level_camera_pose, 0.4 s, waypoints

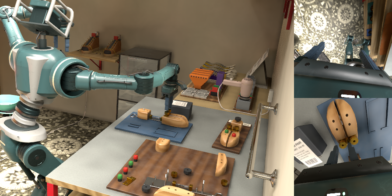R 161 631 1718, 0 100 0, -46 0 -89, 30. L -475 412 2007, 0 100 0, 70 0 -72, 110. Base. Camera 728, 2 32 95, 100 -7 0
R540658680500600500454500411030 L381603752500600500570500428110 B500500500

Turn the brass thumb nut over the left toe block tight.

R541658679500600500541500409030 L382603752500600500570500428110
